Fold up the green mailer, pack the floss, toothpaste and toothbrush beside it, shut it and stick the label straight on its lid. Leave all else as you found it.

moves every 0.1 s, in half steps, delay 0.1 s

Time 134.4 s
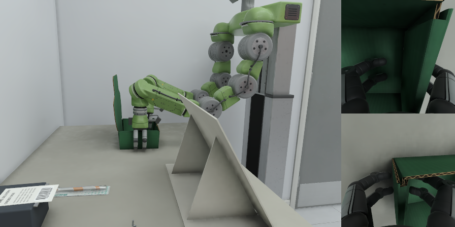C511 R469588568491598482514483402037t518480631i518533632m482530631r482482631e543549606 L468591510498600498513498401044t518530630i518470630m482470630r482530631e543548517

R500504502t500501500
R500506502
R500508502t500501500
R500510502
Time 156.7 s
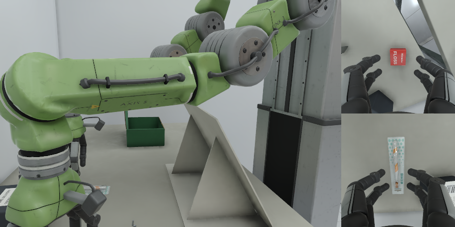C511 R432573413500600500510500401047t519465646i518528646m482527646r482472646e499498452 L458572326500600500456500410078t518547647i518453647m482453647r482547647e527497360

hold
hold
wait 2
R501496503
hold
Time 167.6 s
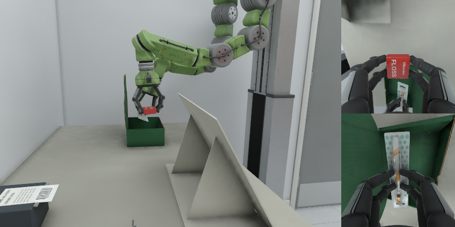C511 R467561548464593496592536512008t519487646i518511646m482510647r482489647e551500600 L480546491507600501401507486045t518530646i518469646m482470646r482531646e549492512

R472574498 L502538527
R474568499 L502536527500502500500
R480562499 L502536527
R484556500 L504534527
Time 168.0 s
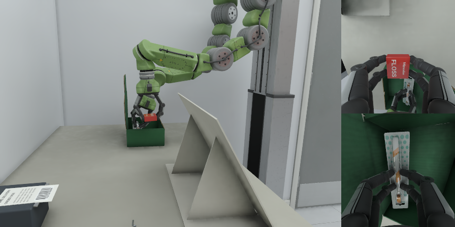C511 R461577547463593495592537512008t519487646i518511646m482510647r482489647e545500596 L480554497507600501401507487045t518530646i518469646m482470646r482531646e551495514

R492540501 L503526523
R498524502 L504516515
R502510502 L503506508
hold
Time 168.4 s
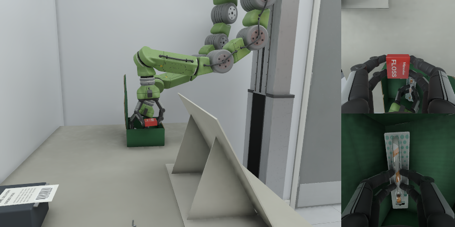C511 R460585547463593495592537512008t519487646i518511646m482510647r482489647e541500594 L480559500507600501401507487045t518530646i518469646m482470646r482531646e552498516

hold
hold
R502498500t500507497i500489495m500492497r500509497
R504494501500498500500t500502499i500496499m500497499r500503499
R514478502t500499500i500501500m500501500r500499500
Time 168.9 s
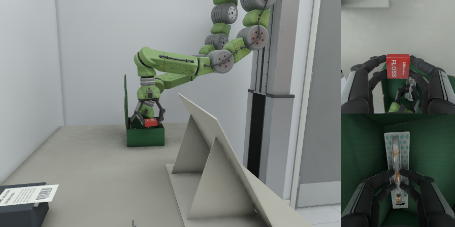C511 R460585547463593495592537512008t519486646i518511646m482510647r482489647e541500594 L480559500507600501401507487045t518530646i518469646m482470646r482531646e552498516

R524458503t500499500i500501500m500501500r500499500
R524428505t500498500i500502500m500502500r500498500
R518404504t500498500i500502500m500502500r500498500
R510398503t500495500i500506500m500507500r500493500
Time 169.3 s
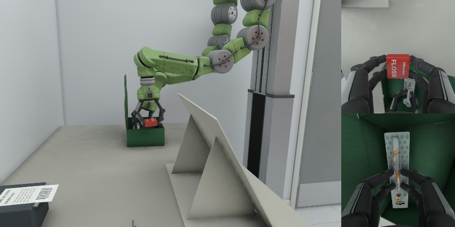C511 R463574547463593494592538513013t519484646i518513647m482512647r482487647e546501597 L480559500507600501401507487045t518530646i518469646m482470646r482531646e552498516

R510412503t500489500i500512500m500513500r500488500
R517438508503500496500t500485500i500516500m500517500r500484500
R528464516503500492500t500483500i500519500m500519500r500482500
R553488529502500484500t500488500i500515500m500515500r500486500
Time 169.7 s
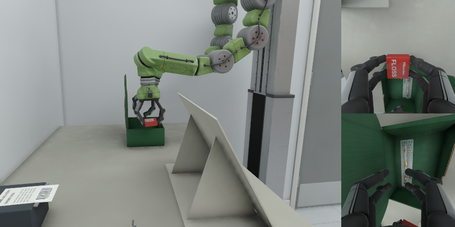C511 R467558549465593495593536513045t519468647i518529647m482529647r482471647e550500600 L480559500507600501401507487045t518530646i518469646m482470646r482531646e552498516

R575504540503500478500t500494500r500491499e531498526 Le498502500
R594512551503500474500
R602512554506498471500 L501498506
R603516556506498471500 L496498532
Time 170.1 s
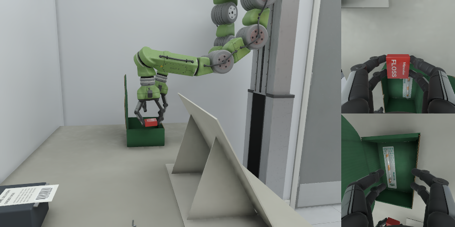C511 R482559557478598497597522514059t519462647i518538647m482538647r482462646e556500605 L480559500507600501401507487045t518530646i518469646m482470646r482531646e552498516

R602516554504498472500 L490498561
R598518552503500476500 L488498575
R592518549502500482500 L487498579
R587520544504500488500 L488498577500498500500
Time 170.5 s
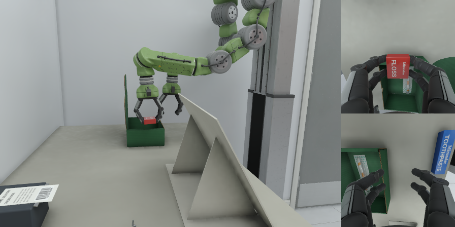C511 R505563568497600499599504515059t519462647i518538647m482538647r482462646e569502615 L478559514507600501401507487045t518530646i518469646m482470646r482531646e550498520

R585522540 L490502571
R582522535501500496500 L493506555
R580522535 L494514542
R578522535 L499530526
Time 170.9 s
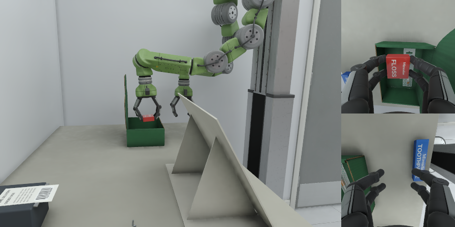C511 R520566575499600500599501515059t519462647i518538647m482538647r482462646e579502623 L476560526508600500401508486045t518530646i518469646m482470646r482531646e549498524

R574520532 L500540514
R557516526 L501538504
R538510515 L500524500
R517504506
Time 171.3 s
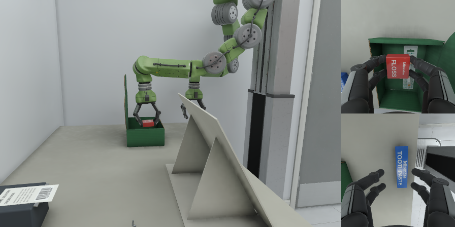C511 R533570581500600499599500515059t519462647i518538647m482538647r482462646e590502633 L475568528508600501401508486045t518530646i518469646m482470646r482531646e548499525

R506502503 L502502498
hold
hold
hold
R508520499502498500500t500505500i500495500m500495499r500505500 L506510501501500496500
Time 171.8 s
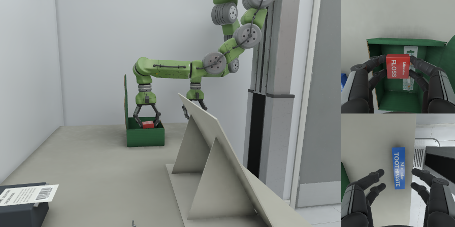C511 R535571582500600500599500515059t519462647i518538647m482538647r482462646e591501634 L475568528507600501401507486045t518530646i518469646m482470646r482531646e548499525

R514540500502496500500 L508522501501500492500
R512554502t500505500i500495500m500495500r500505500 L508530501501500490500
R506554501t500505500i500495500m500495500r500505500 L506528501501500490500
R502546500t500505500i500495500m500495500r500505500 L506528501
